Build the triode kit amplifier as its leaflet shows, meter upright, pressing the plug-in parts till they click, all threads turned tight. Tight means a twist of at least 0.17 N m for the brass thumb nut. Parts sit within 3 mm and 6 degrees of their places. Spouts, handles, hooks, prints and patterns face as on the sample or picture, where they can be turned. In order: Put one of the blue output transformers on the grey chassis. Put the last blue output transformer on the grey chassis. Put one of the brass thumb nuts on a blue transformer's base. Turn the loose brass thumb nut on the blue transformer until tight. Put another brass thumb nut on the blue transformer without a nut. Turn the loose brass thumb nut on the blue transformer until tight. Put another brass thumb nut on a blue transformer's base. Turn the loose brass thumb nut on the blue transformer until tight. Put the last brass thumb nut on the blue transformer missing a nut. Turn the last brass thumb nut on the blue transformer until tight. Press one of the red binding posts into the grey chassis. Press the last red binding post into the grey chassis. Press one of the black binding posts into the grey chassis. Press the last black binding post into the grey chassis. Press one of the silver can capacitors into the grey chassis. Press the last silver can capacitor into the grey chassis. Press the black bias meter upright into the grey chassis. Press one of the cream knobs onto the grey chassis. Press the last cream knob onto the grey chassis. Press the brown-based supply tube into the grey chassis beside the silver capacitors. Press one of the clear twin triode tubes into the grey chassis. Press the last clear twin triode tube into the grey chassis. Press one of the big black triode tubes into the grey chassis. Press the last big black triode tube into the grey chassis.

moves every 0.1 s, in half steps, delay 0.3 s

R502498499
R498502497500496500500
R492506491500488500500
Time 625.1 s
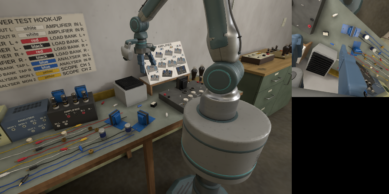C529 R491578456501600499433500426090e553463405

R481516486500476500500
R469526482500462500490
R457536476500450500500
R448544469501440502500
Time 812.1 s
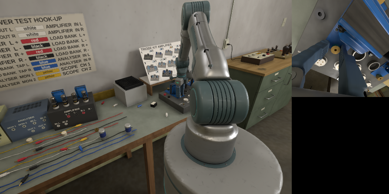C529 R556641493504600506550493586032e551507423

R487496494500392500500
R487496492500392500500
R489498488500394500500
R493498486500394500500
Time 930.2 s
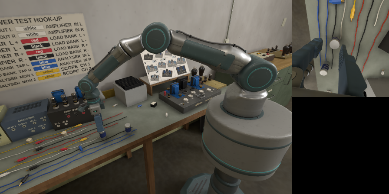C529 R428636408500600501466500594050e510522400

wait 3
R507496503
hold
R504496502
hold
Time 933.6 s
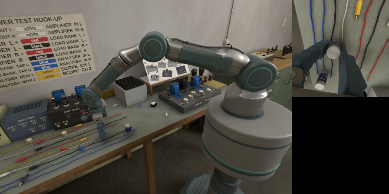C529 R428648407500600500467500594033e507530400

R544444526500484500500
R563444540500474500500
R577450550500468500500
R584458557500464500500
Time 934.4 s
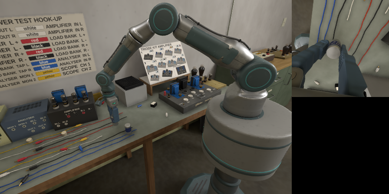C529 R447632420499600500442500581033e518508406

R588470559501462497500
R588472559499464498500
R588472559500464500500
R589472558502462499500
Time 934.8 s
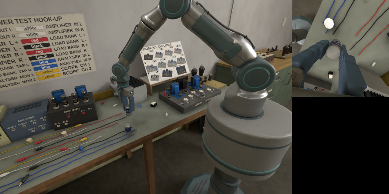C529 R466626433499600500422499562033e529495412

R589472558502462499500
R589472558501464497500
R589472561501464497500
R589472561502462499500
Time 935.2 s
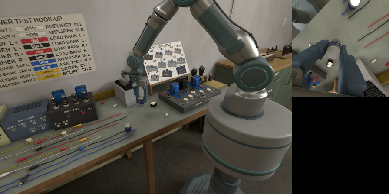C529 R486620447499600500406499535033e544484420

R589472558502462499500
R589472558501464497500
R589472558501464497500
R588472559502462499500
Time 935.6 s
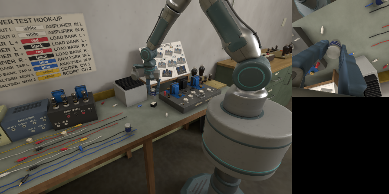C529 R503615458499600500401499511033e553479423

R589472558502462499500
R588472559501464497500
R588474559501464497500
R588476559501462497500
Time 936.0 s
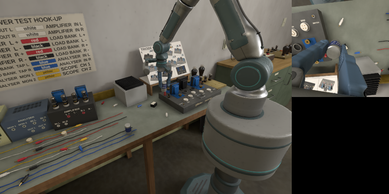C529 R521609471499600500401499483033e565474427

R589480558503462498500
R590488560503462498500
R589498558501462497500
R583512555501464497500
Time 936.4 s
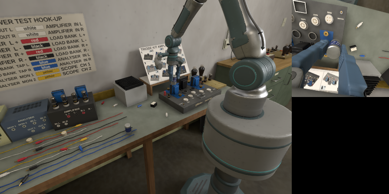C529 R540604484499600499410499457033e576471430

R574530549501468497500
R557550539502476499500
R538564528502484499500
R519570514
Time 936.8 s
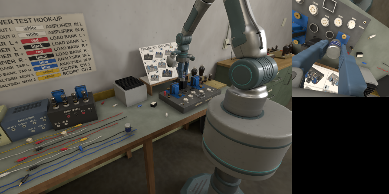C529 R558606496499600499425499434033e584472435

R507566503502496499500
R501550497502498499500
R499532496
R501514497
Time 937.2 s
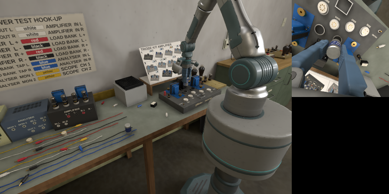C529 R565620502500600499432499427033e585478447

hold
hold
hold
hold
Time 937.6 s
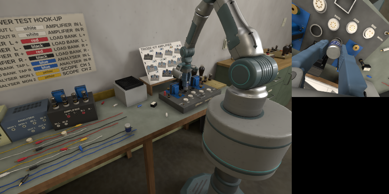C529 R565626502500600500432500426033e583483452

R498498497
R497498495
hold
R499496496
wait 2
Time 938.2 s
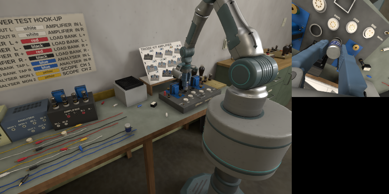C529 R565627501500600500432500426033e583483452

R498506497500498500500
R496514498
R496514498
R498510497
R499506496
hold
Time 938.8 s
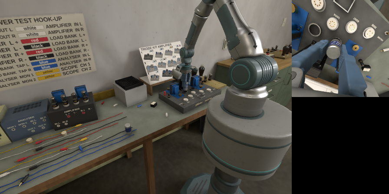C529 R564628501500600500433500426033e582484453

R501498497
hold
R501498497
hold
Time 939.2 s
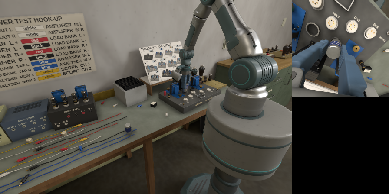C529 R564630501500600500433500426033e581485454

hold
R502500499500498500500
R502504499
R502508499
R501510497
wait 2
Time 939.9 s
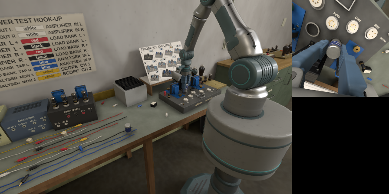C529 R564631501500600500434500425033e581485455

hold
hold
R501506497
R501514497
R499520498
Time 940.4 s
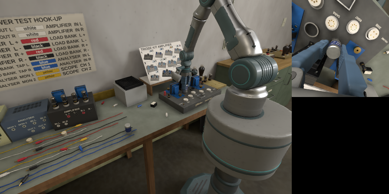C529 R564633501500600500434500425033e581486456

R501524497
R501530497
R501536497
R501536497
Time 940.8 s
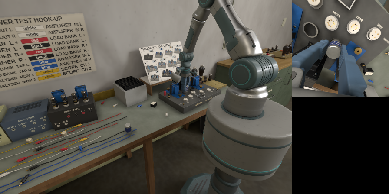C529 R564634501501600500433501425033e580488457

hold
hold
hold
R501518497
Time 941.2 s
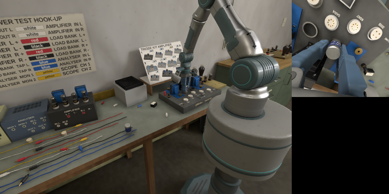C529 R564635501501600501433501426033e580488457

R501506497
R501500497
R501496497
R501494497
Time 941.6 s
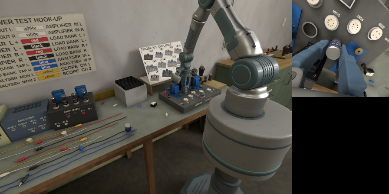C529 R564635501500600501433501426033e580488457

hold
hold
R501494497498498501511
hold
hold
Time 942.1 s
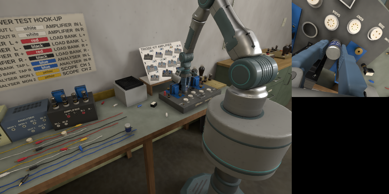C529 R564635501500600500433500426033e580488457

hold
hold
R501498497500500500500
R501490497
R499478496
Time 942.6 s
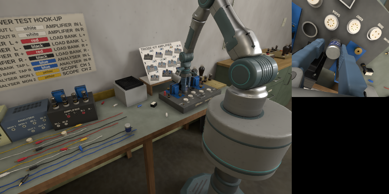C529 R564635501500600500434500425044e581488457

R498458494
R496438493
R483432482500506500500
R461438466500516500500
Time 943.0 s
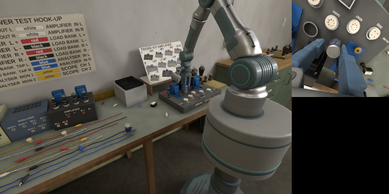C529 R564632501500600500434500425044e581485454

R438454447500522500500
R423472436500526500500
R417486430498530501500
R416494428498532501500
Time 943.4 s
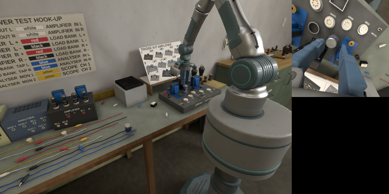C529 R560620498500600500430500429044e581479446

R415500427498532501506
R415502427499532503500
R415504427499530503500
R415506427498530501500
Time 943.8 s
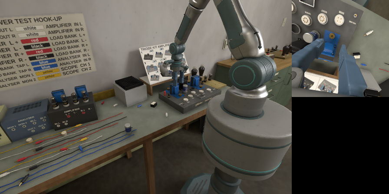C529 R541616482501600500414501448044e572475435

R413508428498532501500
R413508428499532503500
R415508430499530503500
R416508428499530503500
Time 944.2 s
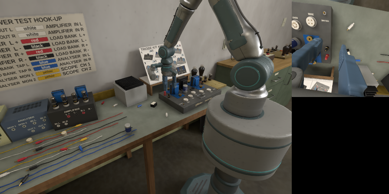C529 R525617468501600500406501467050e564476429

R416508428499530503500
R416508428498532501500
R415508430497532502500
R415508430498530504500
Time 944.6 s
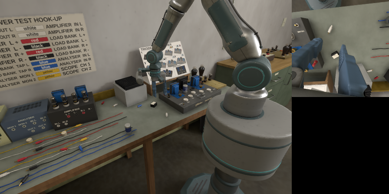C529 R507619453501600501401501489050e554478423

R416508428499530503500
R417510430498532501500
R418516432498530501500
R420520433499530503500
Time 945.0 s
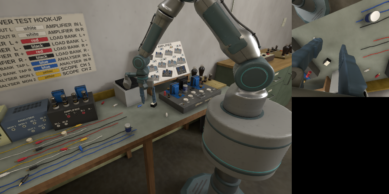C529 R488621438500600500401500513050e544483415

R427522438499528503500
R438524447499522503500
R456530462499516503500
R474536476498512501500
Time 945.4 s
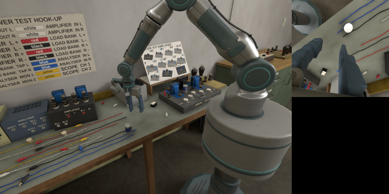C529 R471625423501600501406501535050e533490408

R488536489
R497530495
R502520499
hold
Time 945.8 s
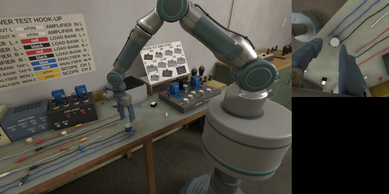C529 R460632414501600500412500548050e525498404

hold
hold
hold
hold
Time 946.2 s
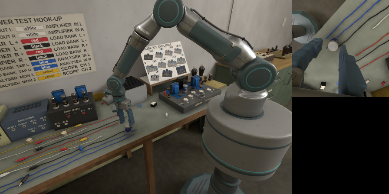C529 R459637414500600500412500548050e522501404

R504496502
hold
R506498501
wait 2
R505502504
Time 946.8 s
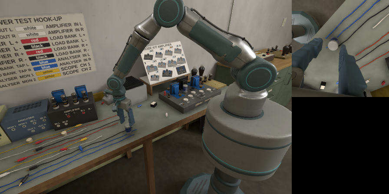C529 R459637414500600500412500548050e522501404

R508510504
R507522503
R504532499
R503538501
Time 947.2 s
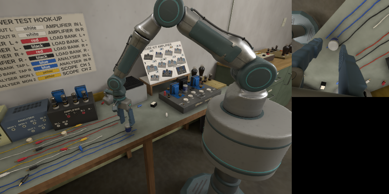C529 R460637414500600500412500548050e522501404

R504538499
R506528498
R509516496
hold
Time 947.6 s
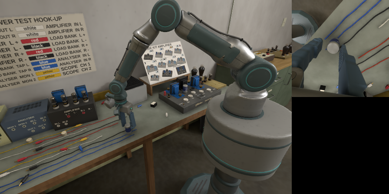C529 R460644415501600500412500548050e520505405

hold
hold
R504498499500500500496
hold
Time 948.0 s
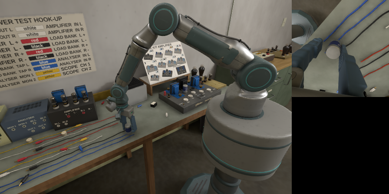C529 R461649414500600500412500548050e518508405

hold
hold
R503498501500500500460
R503498501500500500460
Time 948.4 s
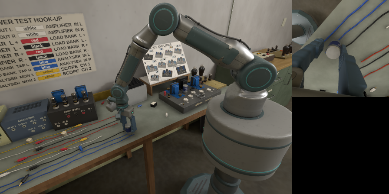C529 R462649414500600500412500548046e518508405

R502496499501500502466
hold
hold
hold
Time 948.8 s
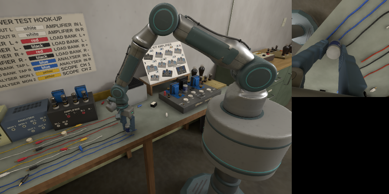C529 R462649414500600500412500548033e518508405

R503484501
R505468504
R514448510500494500500
R527434518499486498500
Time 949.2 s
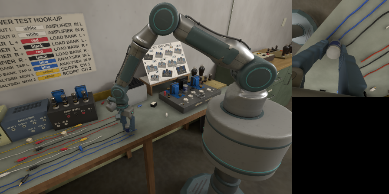C529 R462649414500600501412500548033e518508405

R547432534499476498500
R567436549500466500500
R578448559500460500500
R583458563502458499500
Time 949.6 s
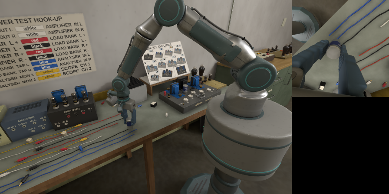C529 R465638417500600500409500542033e523500405

R584466564502456499500
R585470563501454497500
R587474565501454497500
R588476567502454499500
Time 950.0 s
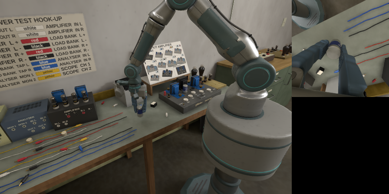C529 R481628430499600500401499513033e535488411

R588478567502454499500
R588478567501454497500
R588480567501454497500
R588480567502454499500
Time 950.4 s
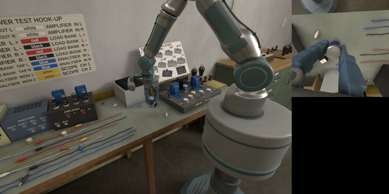C529 R499622444499600500402499478033e547481418

R588480567502454499500
R588478567502454499500
R588478567501454497500
R587478565502456496500
